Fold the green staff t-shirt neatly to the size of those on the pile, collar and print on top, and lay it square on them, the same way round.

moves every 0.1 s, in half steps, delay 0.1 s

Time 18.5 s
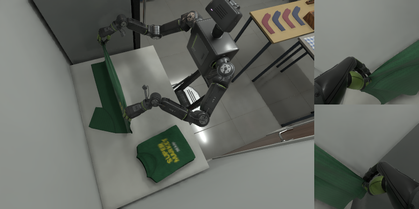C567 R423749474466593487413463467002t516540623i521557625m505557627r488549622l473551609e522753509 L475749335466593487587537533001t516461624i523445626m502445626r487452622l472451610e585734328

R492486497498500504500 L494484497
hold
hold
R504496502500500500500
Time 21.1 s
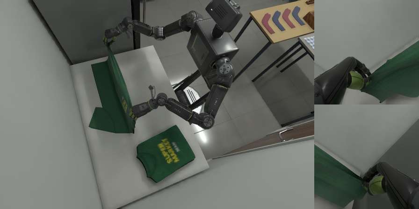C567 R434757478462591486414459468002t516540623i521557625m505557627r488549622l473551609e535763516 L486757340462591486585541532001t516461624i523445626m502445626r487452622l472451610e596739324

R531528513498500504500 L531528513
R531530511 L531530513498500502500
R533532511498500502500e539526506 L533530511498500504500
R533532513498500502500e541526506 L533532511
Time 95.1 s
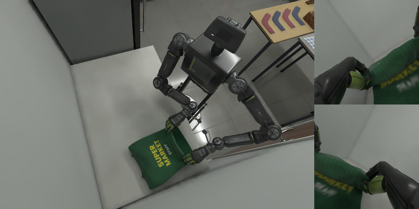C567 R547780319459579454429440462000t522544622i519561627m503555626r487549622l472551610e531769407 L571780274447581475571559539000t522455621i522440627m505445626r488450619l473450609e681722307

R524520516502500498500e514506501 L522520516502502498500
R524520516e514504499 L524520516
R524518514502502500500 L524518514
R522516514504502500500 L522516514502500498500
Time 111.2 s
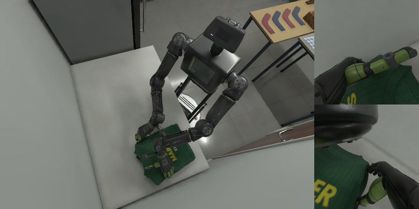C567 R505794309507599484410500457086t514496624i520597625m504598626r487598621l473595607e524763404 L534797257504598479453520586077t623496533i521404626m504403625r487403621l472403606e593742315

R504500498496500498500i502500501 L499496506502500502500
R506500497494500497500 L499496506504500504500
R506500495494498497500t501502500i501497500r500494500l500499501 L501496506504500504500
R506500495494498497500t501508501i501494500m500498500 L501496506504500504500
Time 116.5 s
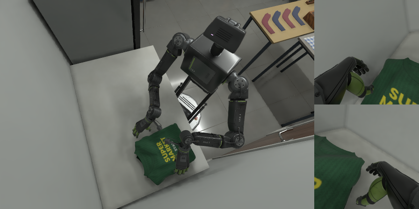C567 R501795318509598481410500457086t515497624i521597625m504598625r487598621l472597606e520767413 L552766263493599485510516598039t515480624i521426625m504425625r487423622l472421609e635734296

L515484512502530500500
L515484510502530500500
L515484510502530500500
L513484511502528500500
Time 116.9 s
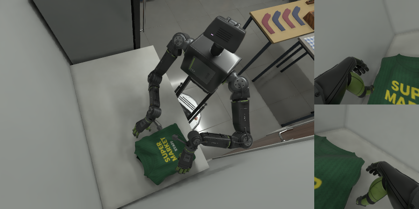C567 R501795318509598481410500457086t515497624i521597625m504598625r487598621l472597606e520767413 L555763265490599488535515592045t515483624i521423625m504423625r487423622l472421609e645731296

L513484511502528500500
L515484510502528498500
L515484510502526498500
L513486511502524500500
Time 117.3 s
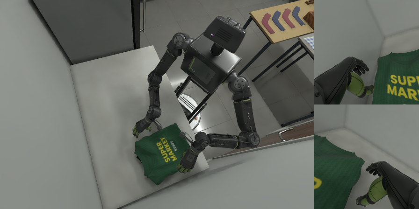C567 R501795318509598481410500457086t515497624i521597625m504598625r487598621l472597606e520767413 L558760267489599491552513585045t515483624i521423625m504423625r487423622l472421609e652728296

L511488511502524500500
L511488509500524500500
L511486509500522500500
L509488509502518500500
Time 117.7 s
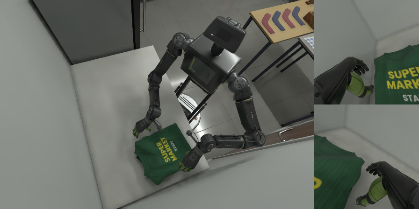C567 R501795318509598481410500457086t515497624i521597625m504598625r487598621l472597606e520767413 L561758269488599494566512574045t515483624i521423625m504423625r487423622l472421609e658725297

L509488507502518500500
L507490507500516500500
L507490507500512500500
hold
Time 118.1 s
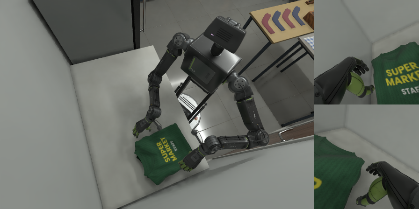C567 R501795318509598481410500457086t515497624i521597625m504598625r487598621l472597606e520767413 L562756270488599496575512565045t515483624i521423625m504423625r487423622l472421609e662723297

L500496504500502500500
hold
L500498502
R498498504t500495500i500504500m500505500r500505500l500505497 Lt500506500i500494500m500494500r500494500l500494500
R495492513t500491499i500508499m500509500r500507500l500507496 L499494508t500518500i500482500m500483500r500483500l501488499
R492484521502500500500i500507499r500506500 L495490513t500526499i500473499m500475500r500473500l501480495
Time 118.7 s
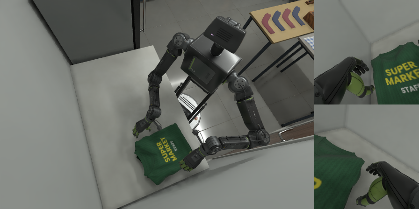C567 R501795318509598481410500457092t515493624i521600625m504601625r487601622l473598606e520767414 L562756270488599496575512565052t515486624i521419625m504419625r487419622l472417609e662723297

R489478525r500504500l499506497 L494486517498502502500t500522499m500478500r500478500l500484495
R485478528502498502500 L494486519l500490495
R483476528504498504500 L494486519t500504499i500498499l499495497e496492496
R481474526502496504500 L492484521498500500500i500499500
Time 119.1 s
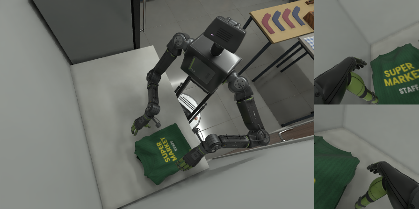C567 R497790324507598484410499456096t515488623i521606624m504607625r487607622l472604602e517766417 L561753273487599496576513564096t515512623i521395624m504394626r487393622l473400604e661722297

R474474523500488504500 L492484521496500502500
R472476519501482506500 L490484523496502502500
R468472517501480508500 L491482525
R466472518499480508500 L491480525498502502500
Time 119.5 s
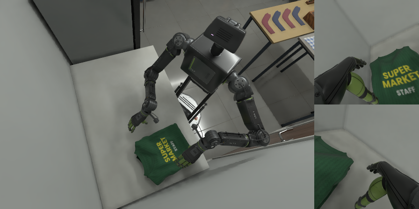C567 R491785328504599485416496446096t515488623i521606624m504607625r487607622l472604602e511764422 L559750278486599494576515563096t515512623i521394624m504394625r487393622l472399604e660722296

R466470518499480508500 L489478525
R466470518499478508500 L489478527496500502500
R464470518499478508500 L491480527
R462468520499478510500e465476528 L491480527498502502500
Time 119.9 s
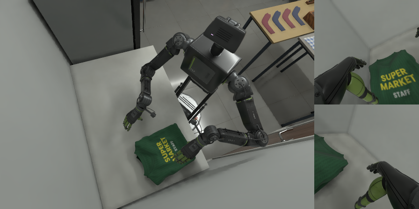C567 R484779331501599485425491435096t515488623i521606624m504607625r487607622l472604602e505761427 L557747282484598492576518563096t515512623i521394624m504394625r487393622l472399604e657722296

R464470520499476510500 L489480527498502502500
R464470520499476508500 L489480529496502502500
R468472521499478506500 L489478529
R474474521498478504500 L491480527496502500500
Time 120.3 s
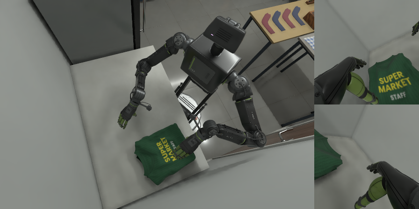C567 R475772335496599484440485421096t515488623i521606624m504607625r487607622l472604602e498756434 L554742288482598490576520561096t515512623i521394624m504394625r487393622l472399604e654722295

R474474521498478504500 L491480525496502502500
R474474521498478504500 L493482525496502502500
R478476518498478504500 L492482523498502500500
R480478518496480504500 L492482523498504500500
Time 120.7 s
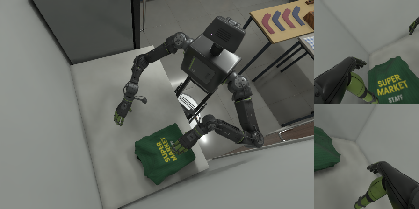C567 R469767339496598483455483412096t515488623i521606624m504607625r487607622l472604602e494752439 L552738293481597488577522560096t515512623i521394624m504394625r487393622l472399604e650722294

R480480516496482504500 L492484523
R482480516498484504500 L494484521496502500500
R484482516500484502500 L494486519
R483484514498486502500 L496488517498502500500
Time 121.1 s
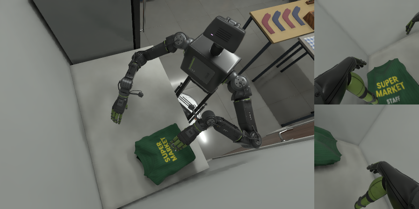C567 R466764342495598481466480408096t515488623i521606624m504607625r487607622l472604602e491748443 L550736297480597486578524558096t515512623i521394624m504394625r487393622l472399604e646721293

R485484512498488502500 L497488514498502502500
R489486511498490502500 L497488512
R497490506498494502500 L499492508
hold
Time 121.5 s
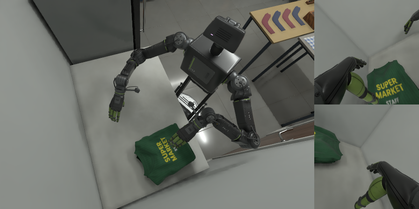C567 R462761344495598479475479405096t515488623i521606624m504607625r487607622l472604602e490747445 L549733300480597486578525557096t515512623i521394624m504394625r487393622l472399604e645721293

R502498502
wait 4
R502500500
hold
hold
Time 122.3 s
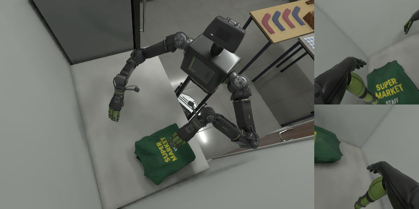C567 R462761344495598479475479405096t515488623i521606624m504607625r487607622l472604602e490747445 L549733300480597486578525557096t515512623i521394624m504394625r487393622l472399604e645721293

hold
hold
hold
hold
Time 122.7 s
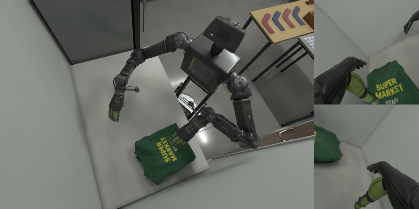C567 R462761344495598479475479405096t515488623i521606624m504607625r487607622l472604602e490747445 L549734300480597486578525557096t515512623i521394624m504394625r487393622l472399604e645721293

hold
hold
hold
hold
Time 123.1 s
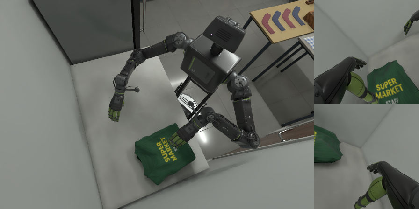C567 R462761344495598479475479405096t515488623i521606624m504607625r487607622l472604602e490747445 L549734300480597486578525557096t515512623i521394624m504394625r487393622l472399604e645721293

done
